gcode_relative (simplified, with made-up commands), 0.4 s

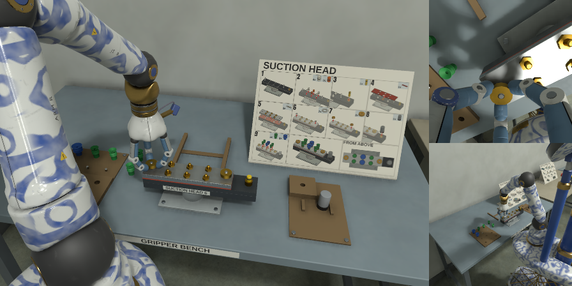R 411 -47 950, 0 0 -100, -95 -32 0, 22, tips 0 -18 146, 17 10 146, -16 10 146. Base. Camera -243 -196 1494, 81 -1 -59, 0 -100 1

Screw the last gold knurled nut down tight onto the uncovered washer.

G91 G1 X-0.5 Y0.0 Z0.7 A-0.4 B-0.2 C-36.0 S7.0
